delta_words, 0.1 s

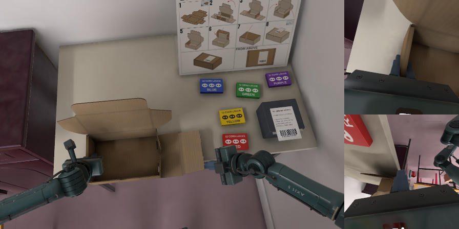R 103 901 194, -61 78 16, 19 34 -92, 0. L -281 906 223, -6 85 52, 99 1 10, 9. Base. Camera 1709, -1 92 38, 100 1 0

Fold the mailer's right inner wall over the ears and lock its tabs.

R left 15 up 27 away 2 tipaway 6 ccw 8 tipright 2 L down 8 away 1 tipaway 1 ccw 1 close 3
